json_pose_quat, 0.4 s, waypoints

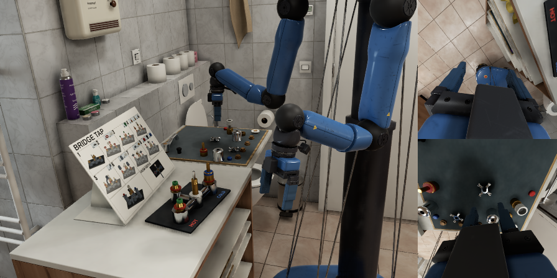R 225 -591 1010, 3 -4 -100, -50 -87 2, 46. L 464 215 1032, 20 0 -98, 0 -100 0, 94. Base. Camera 1003 980 1564, -39 -85 -36, -90 44 -7
{"right": {"position": [0.225, -0.591, 1.010], "rotation": [0.014, 0.966, -0.257, 0.017], "gripper": 0.046}, "left": {"position": [0.464, 0.215, 1.032], "rotation": [0.001, 0.995, 0.001, 0.100], "gripper": 0.094}, "base": [0.000, 0.000, 0.000]}

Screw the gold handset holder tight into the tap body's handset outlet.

{"right": {"position": [0.131, -0.652, 0.982], "rotation": [0.000, 0.995, -0.101, 0.000]}}
